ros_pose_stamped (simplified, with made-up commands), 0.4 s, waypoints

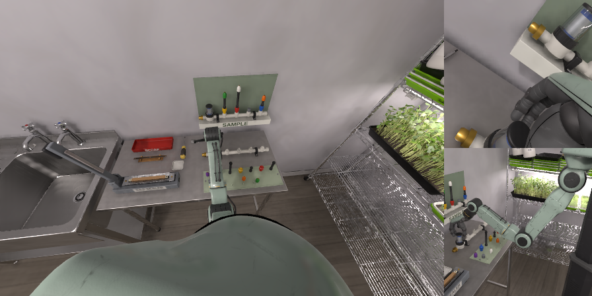R 609 337 106, 1 0 -100, 90 43 0, 52, tips 19 21 149, 30 92 150, 8 91 150, -14 49 79. Base. Head 25 51. Camera 99 32 818, 57 27 -78, 42 -91 0
pose: {position: {x: 0.6089, y: 0.3370, z: 0.1056}, orientation: {x: 0.533, y: 0.846, z: 0.000, w: 0.004}}
gripper: {position: 0.0515}
thumb: {thumb_x: 0.0194, thumb_y: 0.0207, thumb_z: 0.1488}
index: {index_x: 0.0304, index_y: 0.0917, index_z: 0.1504}
middle: {middle_x: 0.0079, middle_y: 0.0910, middle_z: 0.1501}
ring: {ring_x: -0.0136, ring_y: 0.0485, ring_z: 0.0794}
base: {forward: 0.0000, left: 0.0000, turn_left: 0.000}
head: {pan: 0.435, tilt: 0.890}

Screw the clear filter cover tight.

pose: {position: {x: 0.6090, y: 0.3360, z: 0.1056}, orientation: {x: 0.258, y: 0.966, z: 0.001, w: 0.000}}
gripper: {position: 0.0520}
thumb: {thumb_x: 0.0196, thumb_y: 0.0207, thumb_z: 0.1488}
index: {index_x: 0.0303, index_y: 0.0916, index_z: 0.1504}
middle: {middle_x: 0.0079, middle_y: 0.0909, middle_z: 0.1502}
ring: {ring_x: -0.0136, ring_y: 0.0487, ring_z: 0.0789}
base: {forward: -0.0001, left: 0.0000, turn_left: 0.000}
head: {pan: 0.433, tilt: 0.890}
